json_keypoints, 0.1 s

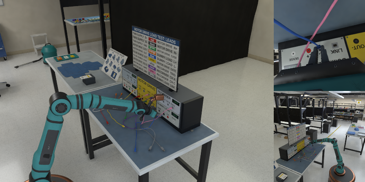R 962 -231 80, 82 -11 -57, 13 99 0, 11. Camera -125 -1305 1070, 56 69 -46, 77 -64 -2
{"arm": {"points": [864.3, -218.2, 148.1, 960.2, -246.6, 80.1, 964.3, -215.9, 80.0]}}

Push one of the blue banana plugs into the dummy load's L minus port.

{"arm": {"points": [874.0, -219.4, 147.4, 970.6, -242.4, 79.3, 973.2, -222.6, 79.3]}}
